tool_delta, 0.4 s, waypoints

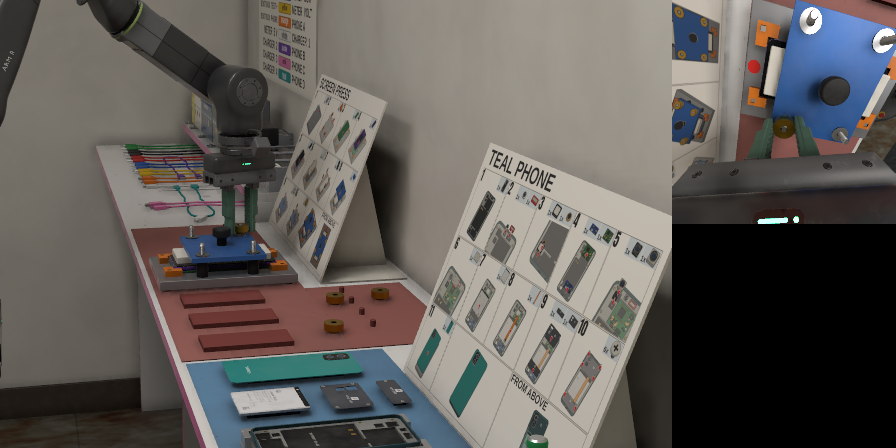R -152 431 1795, 0 100 0, -84 0 -55, 26. Base. Camera 498, 0 23 97, 100 -1 0

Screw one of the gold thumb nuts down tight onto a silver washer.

R500500501500500611474
